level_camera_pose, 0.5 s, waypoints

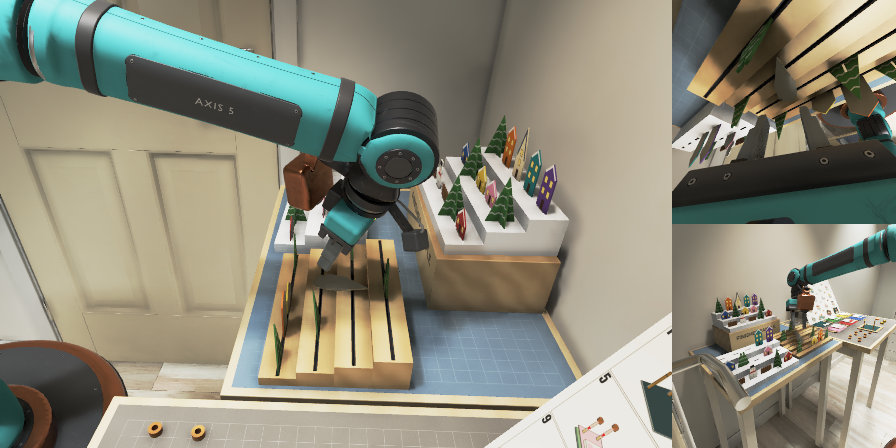R 8 378 534, -30 90 32, -50 14 -85, 42. Camera 475, 1 53 85, 100 -2 0
R502594384470590532450514415042

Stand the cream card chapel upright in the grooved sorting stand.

R502606383470589533451515414042
